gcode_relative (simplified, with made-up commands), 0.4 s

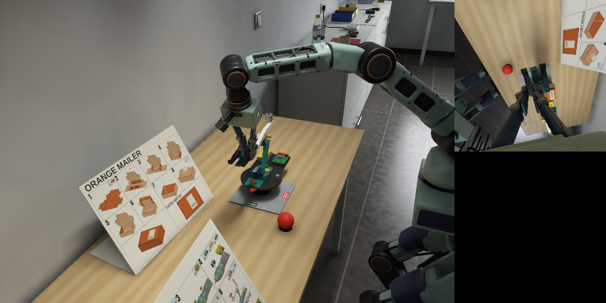R 572 240 277, 0 -28 -96, 100 1 0, 11. Base. Camera 164 1162 865, 40 -77 -50, -90 -44 -4

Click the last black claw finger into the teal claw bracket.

G91 G1 X0.3 Y0.5 Z0.3 A0.3 B0.2 C-0.1 S21.6
